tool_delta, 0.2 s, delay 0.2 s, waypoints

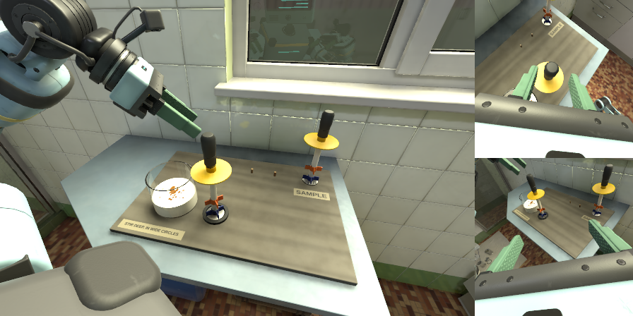R 230 144 91, -53 39 75, 80 -5 60, 110. L -84 155 333, 66 73 18, 26 0 -96, 52. Base. Camera 433, 0 58 82, 100 0 0

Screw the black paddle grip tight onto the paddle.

R500500500 L507501498501464499500 B500500500
